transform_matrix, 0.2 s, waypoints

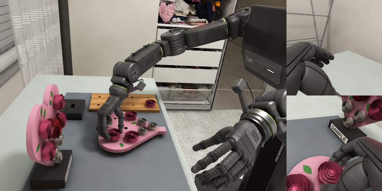R 617 69 60, -19 33 -92, 87 50 0, 34, tips 12 16 104, 20 63 105, 5 63 105, -9 35 47, -18 35 43. L 484 360 211, 77 -15 -61, -38 -88 -27, 81, tips 13 10 103, 18 -89 104, 3 -90 105, -11 -90 102, -24 -88 86. Base. Camera 653 646 480, -18 -88 -44, -98 16 8
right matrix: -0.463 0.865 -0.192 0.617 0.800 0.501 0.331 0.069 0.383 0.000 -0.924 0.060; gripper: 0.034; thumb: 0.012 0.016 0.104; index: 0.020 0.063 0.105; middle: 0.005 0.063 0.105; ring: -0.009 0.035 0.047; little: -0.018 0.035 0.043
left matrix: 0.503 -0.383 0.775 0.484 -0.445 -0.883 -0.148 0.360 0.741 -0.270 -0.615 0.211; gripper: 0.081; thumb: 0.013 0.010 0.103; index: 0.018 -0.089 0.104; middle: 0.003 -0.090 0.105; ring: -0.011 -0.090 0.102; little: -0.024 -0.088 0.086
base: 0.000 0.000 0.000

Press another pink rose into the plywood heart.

right matrix: -0.462 0.866 -0.191 0.617 0.800 0.501 0.332 0.069 0.383 0.000 -0.924 0.053; gripper: 0.019; thumb: 0.016 0.044 0.095; index: 0.018 0.046 0.101; middle: 0.005 0.048 0.100
left matrix: 0.503 -0.383 0.775 0.484 -0.446 -0.883 -0.147 0.360 0.741 -0.272 -0.615 0.211
